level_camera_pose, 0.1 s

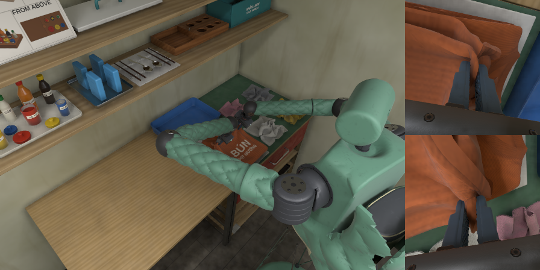R 233 1312 1391, -25 94 24, -67 -35 66, 11. L 105 1313 1258, -24 94 24, -67 -34 66, 9. Base. Camera 1440, 0 71 71, 100 0 0
R558828598475594524433465566011 L526828564476594524433466566009 B500500500

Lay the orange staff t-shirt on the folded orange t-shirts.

R555833601482597518432474568007 L523833568482597518431474568006
